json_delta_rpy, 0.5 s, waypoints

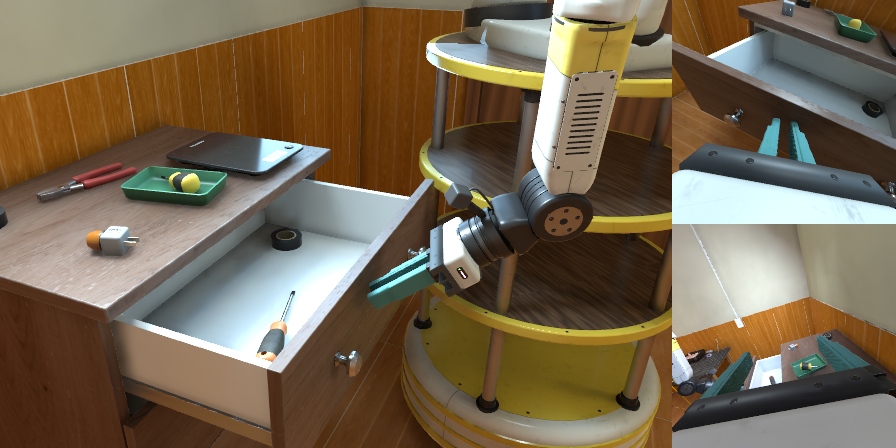R 540 -190 473, 69 70 -19, 70 -71 -6, 110. L 537 274 104, 70 -40 -59, -49 -87 0, 17. Camera 834 885 547, -32 -84 -44, -94 35 0

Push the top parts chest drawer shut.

{"right": {"position": {"x": 0.6, "y": -0.9, "z": -0.6}, "rotation": {"roll": 0.1, "pitch": 0.0, "yaw": 0.0}}, "left": {"position": {"x": 75.4, "y": -74.3, "z": 0.2}, "rotation": {"roll": -0.1, "pitch": -0.3, "yaw": 0.0}}}
